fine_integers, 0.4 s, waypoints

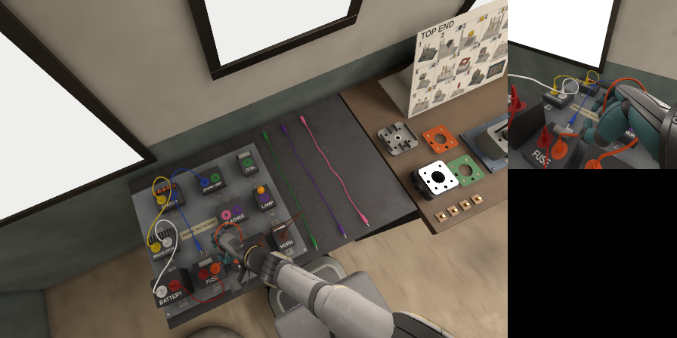R 400 241 130, 6 59 -81, 99 3 10, 9, tips 15 24 90, 15 55 91, 6 36 62. Base. Camera 282 130 901, 35 -11 -93, -45 -89 -6
39972,24112,12994,-18310,-19534,-6995,885,1490,2429,9023,1468,5524,9138,564,3624,6208,0,0,0

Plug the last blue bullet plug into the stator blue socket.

41883,26187,12000,-11927,-24863,-5073,878,1498,2447,9022,1469,5528,9133,564,3626,6220,2,-12,-1
